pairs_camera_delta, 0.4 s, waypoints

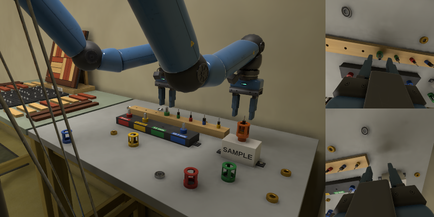R 275 19 783, 0 96 30, 79 18 -59, 46. L 18 -23 980, 0 95 30, 79 18 -59, 42. Base. Camera 1203, 0 -95 -30

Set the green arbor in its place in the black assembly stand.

R: position x=+16 y=+7 z=+46 rotation rx=+5.8 ry=+1.2 rz=-3.9 | L: position x=+0 y=+27 z=+8 | base forward=+0 left=+0 turn_left=+0.0
